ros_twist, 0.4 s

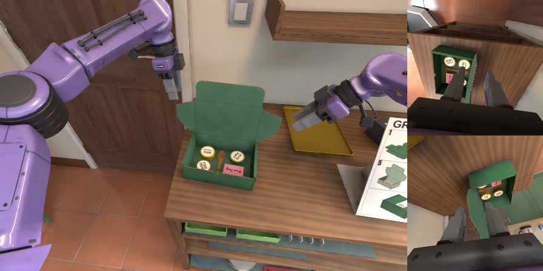R 612 -165 212, 5 60 -80, -99 15 5, 38. L 635 215 248, -1 -14 -99, 100 1 -1, 38. Base. Head 12 46. Camera 129 16 602, 68 14 -72, 21 -98 0

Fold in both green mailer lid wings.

right_twist: {linear: {x: 0.033, y: 0.005, z: -0.014}, angular: {x: 0.09, y: -0.07, z: 0.22}}
right_gripper: {position: 0.038}
left_twist: {linear: {x: 0.001, y: -0.001, z: 0.000}, angular: {x: -0.01, y: -0.01, z: -0.03}}
left_gripper: {position: 0.038}
cmd_vel: {linear: {x: 0.000, y: 0.000}, angular: {z: 0.000}}
head: {pan: 0.00, tilt: 0.00}
